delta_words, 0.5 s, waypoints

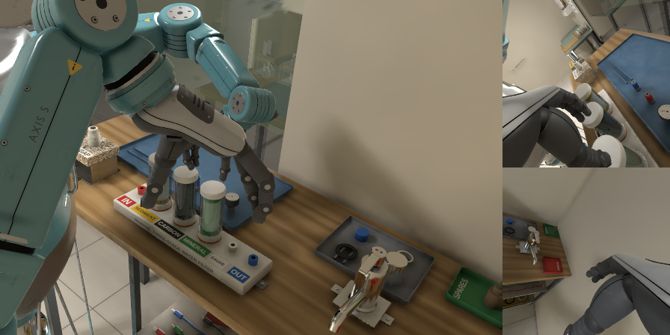R -20 305 403, 0 100 0, 100 0 3, 96, tips 15 -12 123, 21 106 124, 4 106 125. L -40 565 869, 1 100 0, 84 -1 -54, 63, tips 17 -7 125, 24 -85 125, 6 -86 125. Base. Camera 771, 5 53 84, 99 -10 0

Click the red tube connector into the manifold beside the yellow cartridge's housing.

R left 1 L left 20 away 90 ccw 52 tipleft 1 open 1t499500500i500499500m500499500 B500500500
